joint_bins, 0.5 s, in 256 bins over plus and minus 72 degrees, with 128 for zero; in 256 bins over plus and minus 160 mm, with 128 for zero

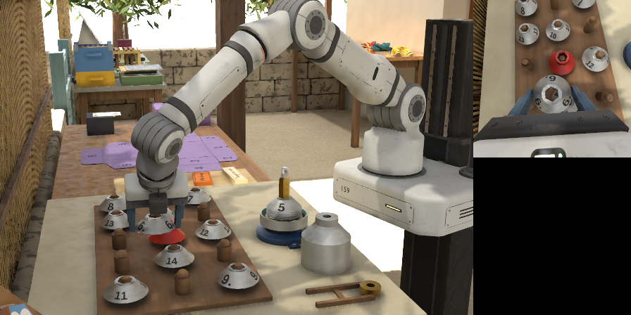R joints -8 54 69 -28 72 -50, 695 -12 84, -15 -46 -87, -94 33 -1, 76. Torso joints 509. Camera 1128 961 511, -52 -81 -27, -84 54 -1

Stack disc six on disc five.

127 102 169 134 122 151 152 128
